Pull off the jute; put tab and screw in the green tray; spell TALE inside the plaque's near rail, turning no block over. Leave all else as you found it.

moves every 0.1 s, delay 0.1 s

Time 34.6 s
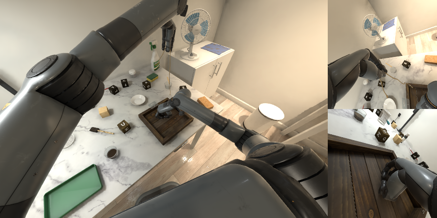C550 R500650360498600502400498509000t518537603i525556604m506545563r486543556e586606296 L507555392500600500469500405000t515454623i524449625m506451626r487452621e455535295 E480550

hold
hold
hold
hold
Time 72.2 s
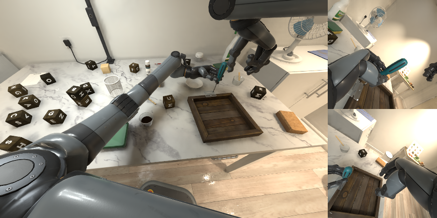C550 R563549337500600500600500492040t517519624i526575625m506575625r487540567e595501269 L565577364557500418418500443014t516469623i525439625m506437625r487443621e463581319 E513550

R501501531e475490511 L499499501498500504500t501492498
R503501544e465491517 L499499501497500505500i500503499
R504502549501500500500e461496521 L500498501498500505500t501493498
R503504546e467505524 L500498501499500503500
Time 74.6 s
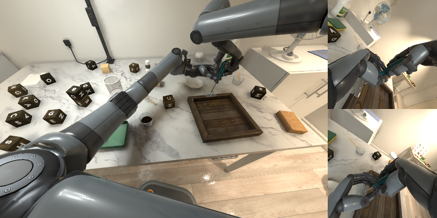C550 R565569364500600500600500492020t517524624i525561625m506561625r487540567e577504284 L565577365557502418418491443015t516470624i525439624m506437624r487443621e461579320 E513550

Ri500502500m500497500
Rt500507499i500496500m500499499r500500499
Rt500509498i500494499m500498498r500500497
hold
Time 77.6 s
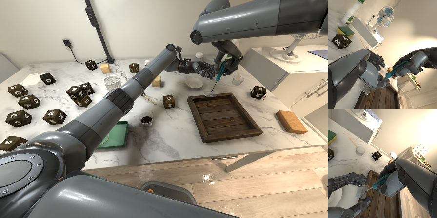C550 R565569364500600500600500492017t516527623i525561625m506559624r487542557e577504284 L556578371562513423423489437035t517478623i526427625m506428624r485428621e453578322 E513550

R500500500 L483506483514489512500t499500500e445507495
R500502500 L482508479516487515500t500501500e441498493
R500503500 L482509475517486516500t500501500
R500504499 L482508473518485517500
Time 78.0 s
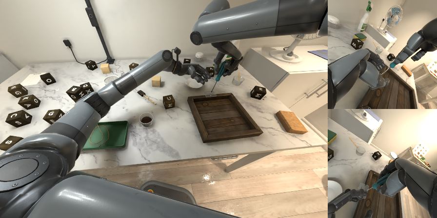C550 R565570364500600500600500492017t516527623i525561625m506559624r487542557e577505284 L549583364569543442440491421034t517478624i526428625m506428624r485428621e428577319 E513550

R500504499 L482508472519485517500e457474492
R500504500 L487506476515488513500e473483493
R500503500 L492504484509492508500e487495495
L496502494504496504500
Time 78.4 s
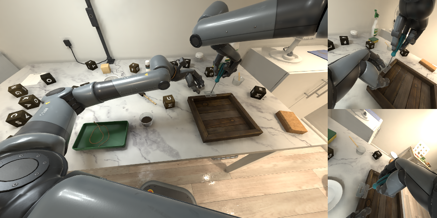C550 R565571364500600500600500492017t516527623i525561625m506559624r487542557e577505285 L542587355567567467456499410034t517478624i526428625m506428624r485428621e415571316 E513550

L499501499
hold
hold
R501500500
R501501499
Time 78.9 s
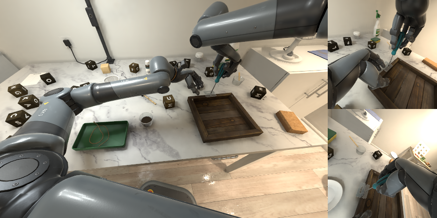C550 R565571364500600500600500492017t516527623i525561625m506559624r487542557e577505285 L542587355566568468457499410034t517478624i526428625m506428624r485428621e415571316 E513550

R502503498
R502504498
R502503498
R502502499t502508499i500495499
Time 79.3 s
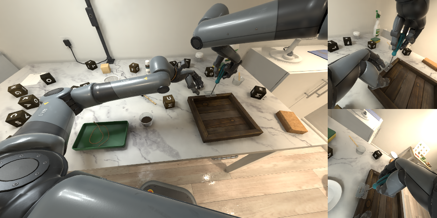C550 R566573363500600500600500492017t516527623i525561625m506559624r487542557e578505284 L542587355566568468457499410034t517478624i526428625m506428624r485428621e415571316 E513550

hold
hold
hold
hold
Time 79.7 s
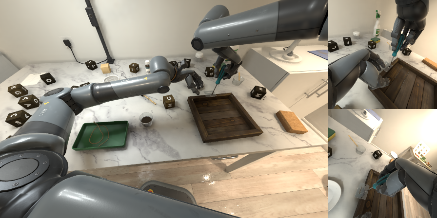C550 R566573363500600500600500492017t517527624i525561625m506559624r487542557e579505284 L542587355566568468457499410034t517478624i526428625m506428624r485428621e415571316 E513550

R500500499
R500501499
R500502500
hold
R500501500
R499502500
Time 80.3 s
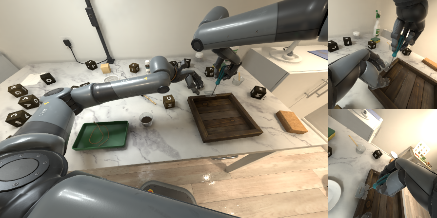C550 R566574363500600500600500492017t517527624i525561625m506559624r487542557e579506284 L542587355566568468457499410034t517478624i526428625m506428624r485428621e415571316 E513550

hold
R500502499
Rt501509498i500494498
R500502500t501510498r500501499
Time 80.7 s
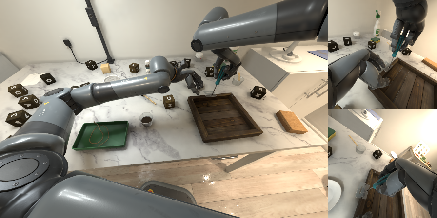C550 R566574363500600500600500492017t517527624i525561625m506558624r487542557e579506284 L542587355566568468457499410034t517478624i526428625m506428624r485428621e415571316 E513550

Rt501511497i499493498
hold
R500500500
R500501500
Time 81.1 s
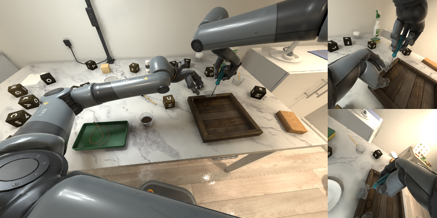C550 R566574363500600500600500492016t517527624i525561625m506558624r486543556e579506285 L542587355566568468457499410034t517478624i526428625m506428624r485428621e415571316 E513550

Rt501509498i500494498
R500500500t501507498m500498499
R500499500t501508498
R500498500
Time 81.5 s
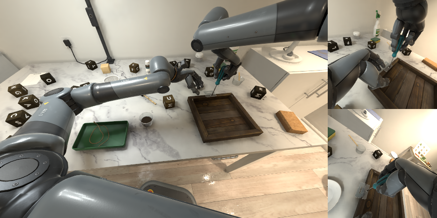C550 R566574363500600500600500492017t516526623i525561625m506558624r486543556e579506284 L542587355566568468457499410034t517478624i526428625m506428624r485428621e415571316 E513550

R499497500i500495499
R499497501t501508499
R499499501
R499500501
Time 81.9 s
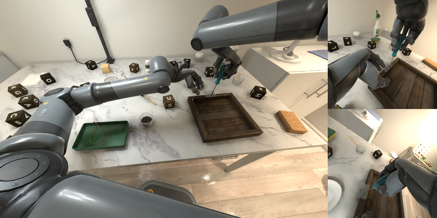C550 R566573364500600500600500492017t516526624i525561625m506559624r486543556e578506285 L542587355566568468457499410034t517478624i526428625m506428624r485428621e415571316 E513550

hold
hold
L500500499
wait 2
R500499500
hold
R500497500
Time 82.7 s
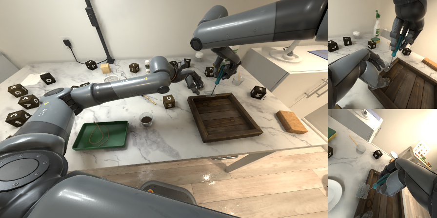C550 R565573364500600500600500492017t516527624i525561625m506559624r486543556e578506285 L542587355566568468457499410034t517478624i526428625m506428624r485428621e415571316 E513550

R500496500
hold
hold
R500499500
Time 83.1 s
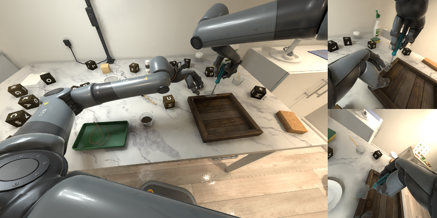C550 R565572364500600500600500492017t516527624i525561625m506559624r486543556e578505285 L542587355566568468457499410034t517478624i526428625m506428624r485428621e415571316 E513550

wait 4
R499500500
R499501501
R500502501
R500502501t502508498m500499500
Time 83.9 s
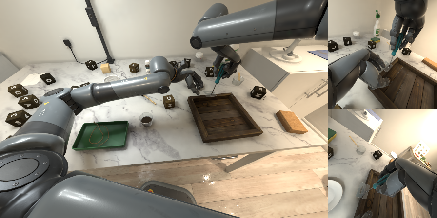C550 R565572364500600500600500492017t516527624i525561625m506559624r486543556e578506285 L542587355566568468457499410034t517478624i526428625m506428624r485428621e415571316 E513550

hold
hold
hold
hold
hold
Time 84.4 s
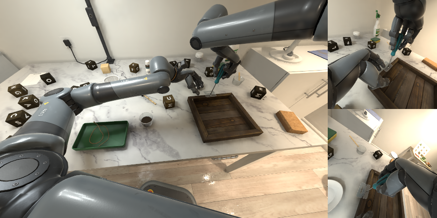C550 R565573364500600500600500492017t516527624i525561625m506559625r486543556e578506285 L542587355566568468457499410034t517478624i526428625m506428624r485428621e415571316 E513550

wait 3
Rt502509498i499493497m500497498
R501500499t502511497i499492497m500496498
R502499498t502512497
R502499498
hold
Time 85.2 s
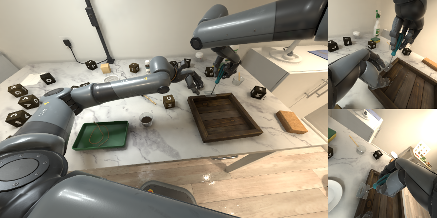C550 R566573364500600500600500492016t517527623i525561625m506559624r486543556e578506285 L542587355566568468457499410034t517478624i526428625m506428624r485428621e415571316 E513550

R501500499
hold
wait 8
R499500500
hold
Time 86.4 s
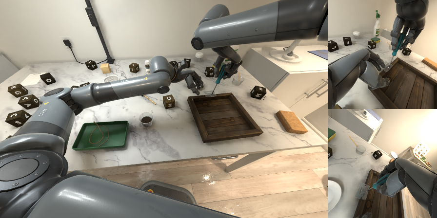C550 R566573364500600500600500492016t516527623i525561625m506559624r486543556e578506285 L542587355566568468457499410034t517478624i526428625m506428624r485428621e415571316 E513550

R499500500
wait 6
R499500500
R499501499
R500502499
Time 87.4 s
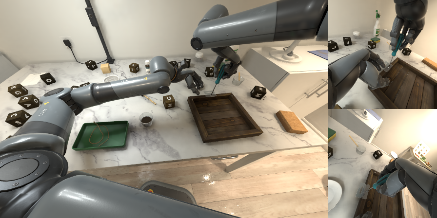C550 R565573364500600500600500492016t516527623i525561625m506559624r486543556e578506285 L542587355566568468457499410034t517478624i526428625m506428624r485428621e415571316 E513550

R500502500
R500502500
hold
R500501500
R500502500
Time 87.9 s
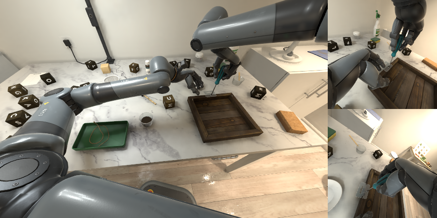C550 R565574364500600500600500492016t517527623i525561624m506558624r486543556e578506285 L542587355566568468457499410034t517478624i526428625m506428624r485428621e415571316 E513550

hold
Rt503513497i499491497
Rt503515496i499490496m500496498
Rt503517495i499489496m500495498
hold
Rt503516496
hold
R500502499t503513497i499491497m500497499 L501501500
R500504499t503511498m500498500 L501503500
R500506499t502510498i499493498m500499500 L503507499
R499509499t502509498 L506512498
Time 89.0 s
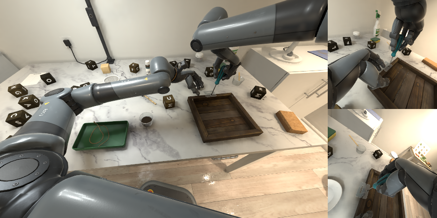C550 R565574364500600500600500492016t517527624i525561624m506558624r486543556e579506285 L542588355566568468457499410034t517478624i526428625m506428624r485428621e416572316 E513550

R499513499t502508499 L508516497
R499515499i500494499 L508517498
R499511500t501505499m500498499 L506515498
R499509499i500495499m500497499 L504509498501500500500
